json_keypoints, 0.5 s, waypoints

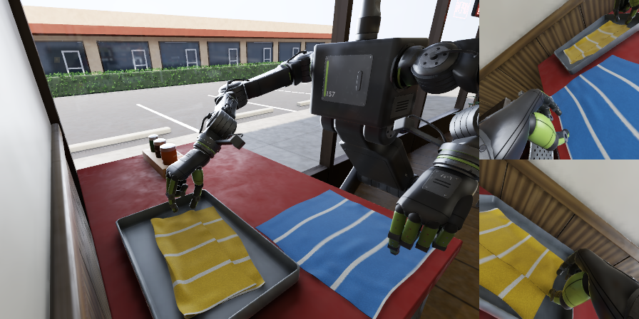R 654 -2 831, 19 9 -98, 98 9 20, 17, tips 15 24 125, 15 69 126, 7 44 74, -10 40 66, -22 39 59. L 392 367 857, 0 -9 -100, -100 -6 1, 17, tips 15 -24 124, 15 -69 125, 7 -44 75, -10 -41 66, -21 -39 60. Base. Camera 793 508 1158, -47 -79 -38, -85 52 -4
{"right": {"points": [630.9, -13.3, 948.3, 635.7, -3.8, 827.3, 672.2, -0.6, 834.8], "thumb": [15.1, 24.1, 124.8], "index": [15.1, 69.5, 125.7], "middle": [6.7, 43.6, 74.2], "ring": [-10.0, 39.9, 65.8], "little": [-21.6, 38.7, 59.2]}, "left": {"points": [392.1, 378.2, 976.6, 373.2, 365.9, 857.3, 410.4, 368.2, 857.0], "thumb": [15.0, -24.3, 124.2], "index": [15.4, -69.4, 125.0], "middle": [6.6, -43.7, 74.6], "ring": [-9.6, -40.6, 65.6], "little": [-21.0, -38.8, 59.7]}, "base": [0.0, 0.0, 0.000]}

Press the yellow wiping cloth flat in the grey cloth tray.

{"right": {"points": [630.8, -13.5, 941.0, 636.1, -4.1, 820.1, 672.4, -0.9, 827.6], "thumb": [15.2, 23.7, 123.7], "index": [15.6, 69.0, 125.5], "middle": [6.6, 43.7, 74.3], "little": [-20.7, 38.9, 58.5]}, "left": {"points": [391.8, 377.9, 976.8, 373.1, 365.6, 857.5, 410.0, 367.9, 857.2], "thumb": [15.0, -24.4, 124.2], "index": [15.5, -69.4, 124.8], "middle": [6.5, -43.0, 74.1], "ring": [-9.7, -40.9, 64.9], "little": [-20.7, -38.7, 59.7]}, "base": [0.1, 0.0, 0.000]}
